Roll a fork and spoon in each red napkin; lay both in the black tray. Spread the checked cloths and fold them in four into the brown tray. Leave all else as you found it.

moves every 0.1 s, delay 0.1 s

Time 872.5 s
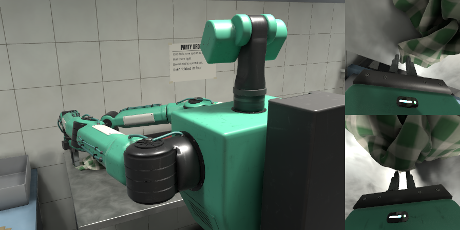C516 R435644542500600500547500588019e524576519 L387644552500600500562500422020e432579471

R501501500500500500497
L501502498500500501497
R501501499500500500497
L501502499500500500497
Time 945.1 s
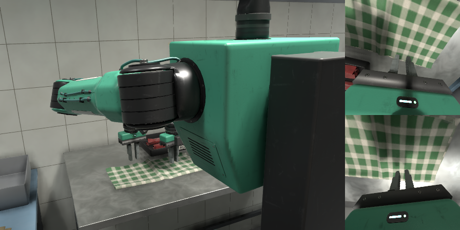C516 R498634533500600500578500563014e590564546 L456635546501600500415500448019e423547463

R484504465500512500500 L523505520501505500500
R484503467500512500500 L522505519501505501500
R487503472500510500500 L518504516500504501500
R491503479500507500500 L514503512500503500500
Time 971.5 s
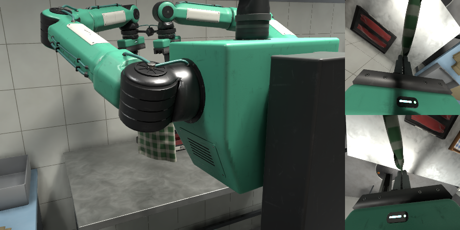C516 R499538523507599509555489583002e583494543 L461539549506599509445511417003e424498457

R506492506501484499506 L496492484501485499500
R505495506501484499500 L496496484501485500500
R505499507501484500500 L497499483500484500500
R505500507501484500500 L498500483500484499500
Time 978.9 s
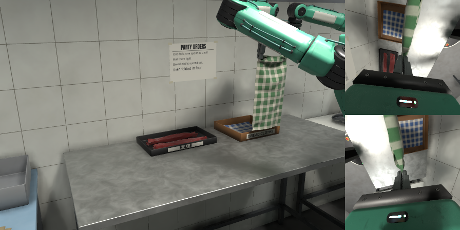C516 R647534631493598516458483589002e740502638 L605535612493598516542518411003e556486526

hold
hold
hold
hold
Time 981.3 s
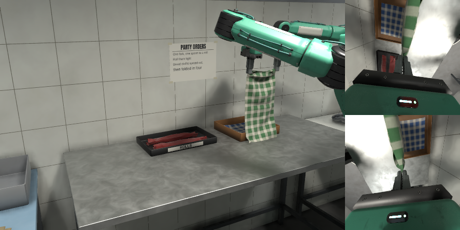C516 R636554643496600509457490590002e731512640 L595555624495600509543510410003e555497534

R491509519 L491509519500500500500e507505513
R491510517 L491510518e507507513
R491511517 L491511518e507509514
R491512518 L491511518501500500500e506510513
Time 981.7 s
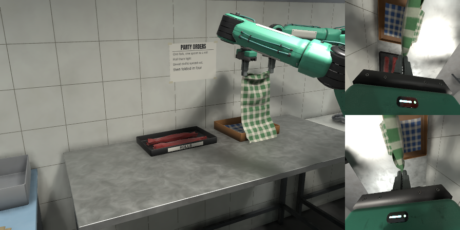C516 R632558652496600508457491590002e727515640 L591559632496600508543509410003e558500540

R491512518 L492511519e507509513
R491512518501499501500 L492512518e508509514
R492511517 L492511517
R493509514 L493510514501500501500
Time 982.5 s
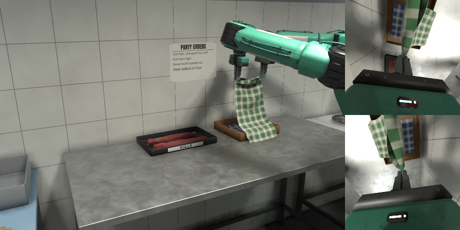C516 R627566665496599509457490589002e719519639 L585566645495599509543510410003e564506549

L500500499
hold
hold
hold
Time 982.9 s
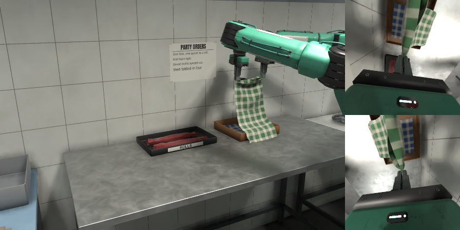C516 R627566664495599509457490589002e719519639 L585566645495599509543511410003e563506549

R500500498
hold
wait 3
R499503502501500501500 L499503502501500500500
R497506506502500501500 L497506507502500501500
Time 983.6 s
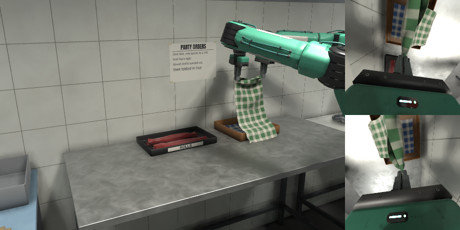C516 R626566664495599509457489589002e719519639 L585566645495599510543511410003e563506549

R495510511503500501500 L495510512503500501500
R493513515503500502500 L493513514503500501500
R492514516504500502500 L492514515504500502500
R493513515504500502500e493503498 L493514516504500502500
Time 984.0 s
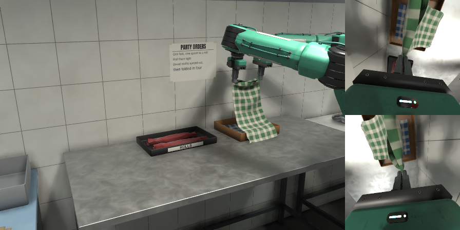C516 R624570670493599513457485589002e717522639 L582571650494599513543515411003e565510551

R492513515504500502500 L493512516504500502500e508507510
R492512516504500502500 L493513516504500502500e508506509
R492513516504500502500 L492512516505500502500
R492513516504500502500 L492513516505499502500
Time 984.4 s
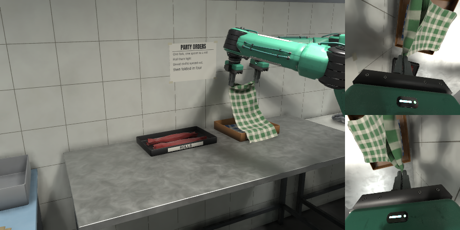C516 R620576677491598519457479588002e714523638 L579577658491598519542521412003e567513555

R491511517505500503500 L492511517504499502500
R492510516505500503500 L492511516504500503500
R494509513 L494508513504500502500
R495506509502500501500 L496506509503500501500
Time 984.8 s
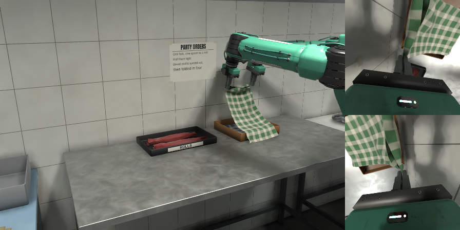C516 R617581685488596525458472587002e710527637 L575581665488596525542527413003e571518559

R497503504502500501500 L498503504
hold
hold
hold
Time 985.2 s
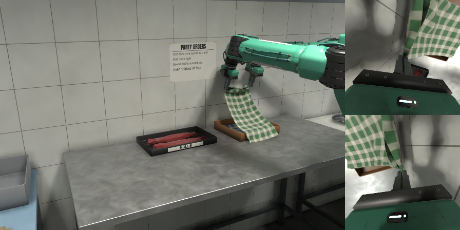C516 R615582687487596526458471586002e708528637 L574583667488596526542529414003e572519560

R501500499
hold
L500500500
R499498501502500501500 L499498502502500501500
R498496505504500502500 L499497504504500502500
R496494508505500503500 L497494507506500503500
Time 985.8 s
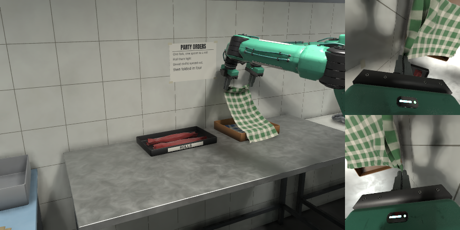C516 R615582687487595527459470586002e709528637 L574582668487595527542530414003e572519560

R495492510507500503500 L495492510507500504500
R494492511508500504500 L494491512508500504500
R494492511508500504500 L494492512508500504500e503496503
R496494509506500503500 L496494509506500503500
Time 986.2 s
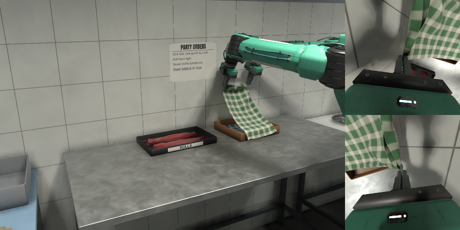C516 R613579691483592535460461583002e709527637 L572580671483592535540539417003e571518560

R497495506504500502500 L498495506504500502500
R499498503503500501500 L498498502503500501500
hold
L500500499
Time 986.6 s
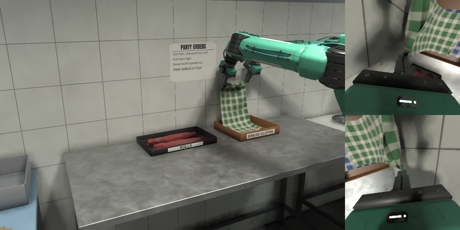C516 R611576695480588542461453579002e709526637 L570577676480588542538547421003e572517560

hold
hold
hold
hold
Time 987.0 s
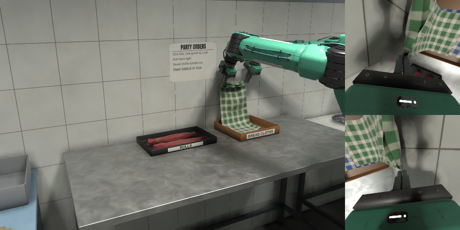C516 R612576695480588543461453579002e709526637 L570577676480588543538547421003e572517560

hold
hold
hold
hold
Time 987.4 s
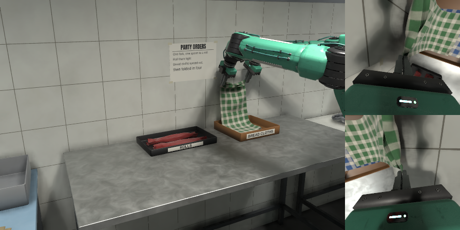C516 R611576695480588543461453579002e709526637 L570577676480588543538547421003e572517560

hold
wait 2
R503496495499500500500 L503497494499500500500
R505492490497500499500 L505492490497500499500
R508487485496500498500 L508487485496500498500
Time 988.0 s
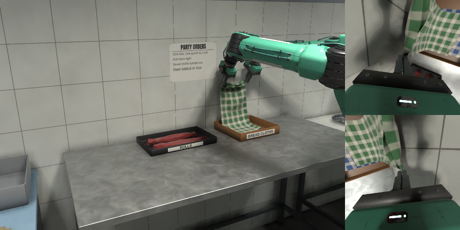C516 R612576695480588542461453580002e709526637 L571577675480588542538547420003e571517559

R510485481495500497500e505488501 L510484481495500498500
R511483480495500497500e506486501 L510483479495500497500
R511483480495500497500 L509483479495500497500
R510483480495500497500 L510484480494500497500
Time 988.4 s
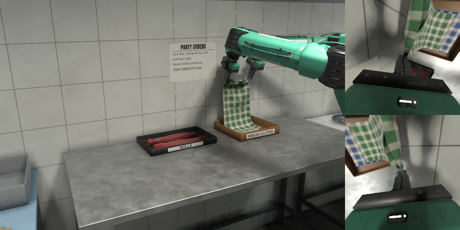C516 R615569687483592536460460583002e713521638 L574570668483592536540540418003e569512556

R510483480494500497500 L510483480494500498500
R511483481494500498500 L510483480495500498500e498486493
R511483480495500498500 L510483479495500498500
R510482479495500497500 L510482479495500497500
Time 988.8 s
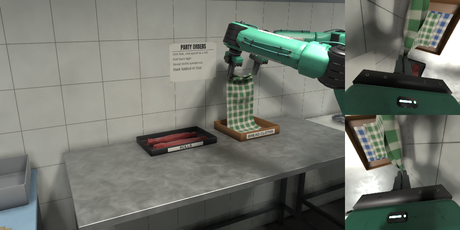C516 R619563680486595529459468585002e716517638 L577564661486594530541533415003e567506552

R510483480495500497500 L510483480495500497500
R510483480496500498500 L509484480495500498500
R510484481496500498500e505488499 L510484480495500498500
R511483480495500497500 L510482480495500498500
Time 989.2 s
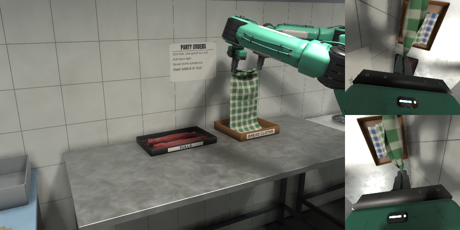C516 R623554671489597522458476587002e719514638 L582555651490597522542524413003e565502548

R510483479495500497500 L511483479495500497500
R510487478495500498500 L511487478495500498500e498491493
R511490478495500498500 L511490478495500498500e498490492
R513493477496500498500 L512494476496500498500e495492489
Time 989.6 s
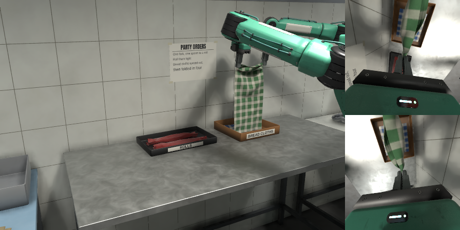C516 R627548662493599515457483589002e721509638 L586548642493599515543517411003e563497545

R514496475496500498500 L512496475496500498500
R513499474496500498500 L512499474496500498500
R512502476497500498500 L512502476497500498500
R510505481498500498500 L510504480497500499500
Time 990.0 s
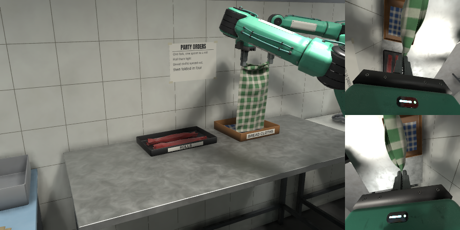C516 R632545652495599509457490590002e725509639 L591546632495599509543510410003e561495540

R508505486498500499500 L507505485498500499500
R504503492 L504503492
hold
hold
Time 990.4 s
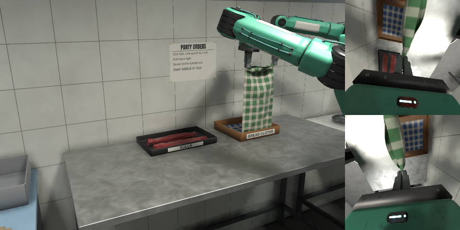C516 R635547646497600506457493590002e728510639 L594547626497600507543507410003e558495537

hold
hold
hold
hold
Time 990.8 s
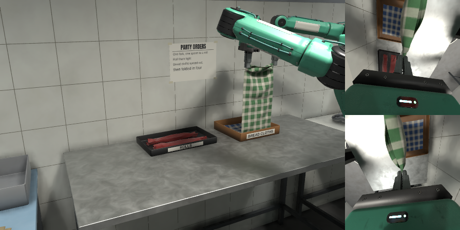C516 R635547646497600506457493590002e728510639 L594547626497600507543507410003e558495537

hold
hold
hold
hold
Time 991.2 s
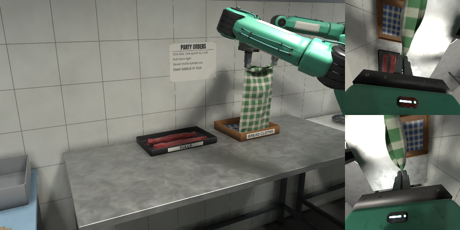C516 R635547646497600506457493590002e728510639 L594547626497600507543507410003e558495537

hold
hold
hold
hold
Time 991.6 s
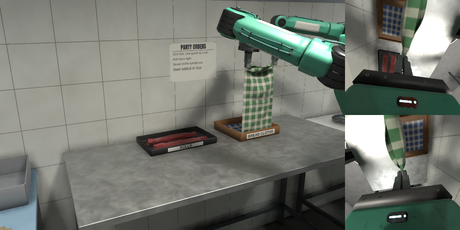C516 R635547646497600506457493590002e728510639 L594547626497600507543507410003e558495537

hold
hold
hold
hold
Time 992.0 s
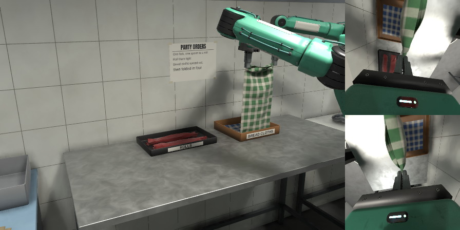C516 R635547646497600506457493590002e728510639 L594547626497600507543507410003e558495537

hold
hold
hold
hold
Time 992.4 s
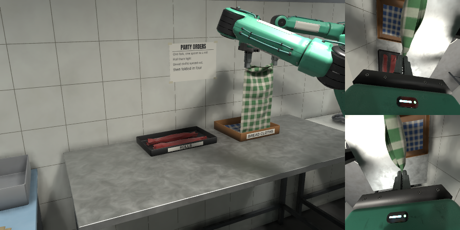C516 R635547646497600506457493590002e728510639 L594547626497600507543507410003e558495537

hold
hold
hold
hold
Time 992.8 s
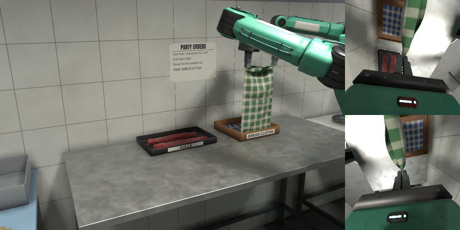C516 R635547646497600506457493590002e728510639 L594547626497600507543507410003e558495537

hold
hold
hold
R501504500 L501504499
R500508500 L501508500e501500502
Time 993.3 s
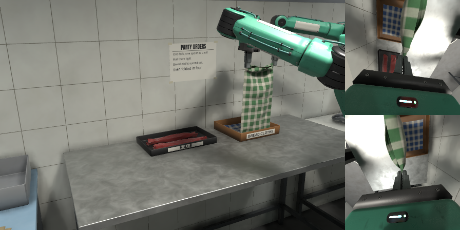C516 R635547646497600506457493590002e728510639 L594547626497600507543507410003e558495537

R499511502 L499511503
R498512505 L498512506
R496512509 L496512509
R494509512501500500500e494502499 L494509512501500501500
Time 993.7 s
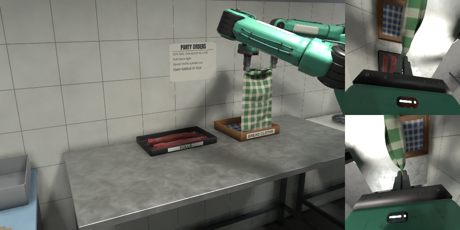C516 R634552648497600506457493590002e727512640 L593552628497600506543507410003e558496538

R494508513e494501499 L494508513
R494507512501500501500e494502499 L494508512
R494509511501500501500 L494509511501500500500
R494510511502500501500 L494510512502500501500
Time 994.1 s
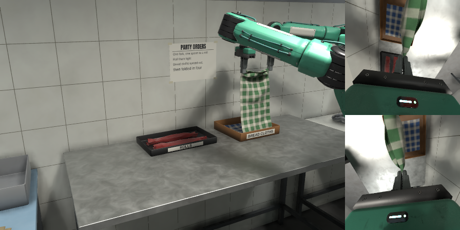C516 R632555654496600507457492590002e725513640 L590556634496600507543508410003e560499542

R494511511502500501500 L494510512502500501500
R495512511502500501500 L495511511502500501500
R495512511 L495511510e504505507
R494511511501500501500 L495511511502500501500e504504507
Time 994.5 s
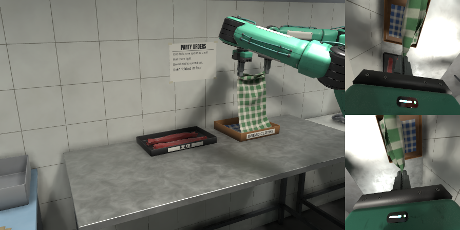C516 R629560659495599510457489590002e723515639 L588560639495599510543511410003e561502545

R494511510502500501500 L495511511
R495511510502500501500 L495511510502500501500
R496509508 L496509508
R498506506501500501500 L498506506
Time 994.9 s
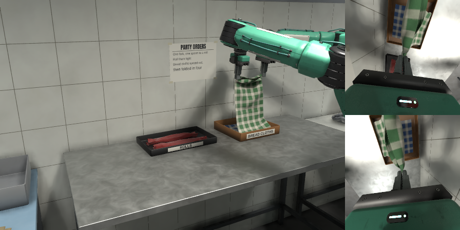C516 R626565664494599512457487589002e720518639 L585565644494599512543514411003e563505548

R499503502 L499504502
hold
hold
L501500499
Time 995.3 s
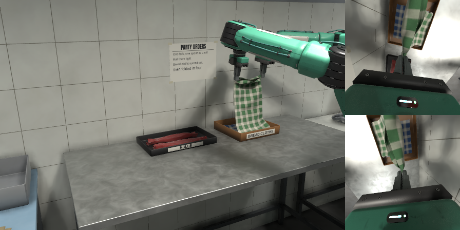C516 R626566665494599513457486589002e720519639 L585566646494599512543514411003e563506549

hold
hold
hold
R501500499
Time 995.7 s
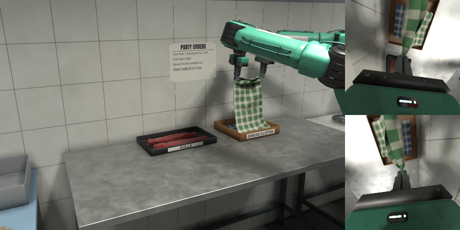C516 R626566665494599513457486589002e720519639 L585566646494599512543514411003e563506549

L500500499
R500501502501500500500 L499500501501500500500
R498501505 L498501504
R496502508502500501500 L496502508502500501500
R495502510 L495502511503500502500
R495502511503500501500 L495501512503500502500
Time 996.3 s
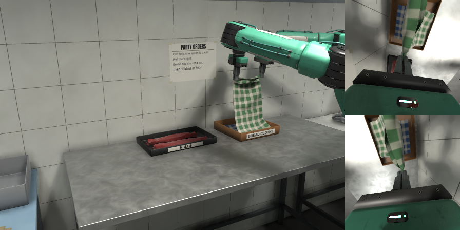C516 R625566668493599514457484589002e719519639 L583567648494599514543515411003e564507550

R494502511503500502500 L495501511503500501500
R494502511503500502500 L495502511503500501500
R494502511503500501500 L494502511503500502500e507501508
R495502511503500501500 L495502511503500502500e507500507
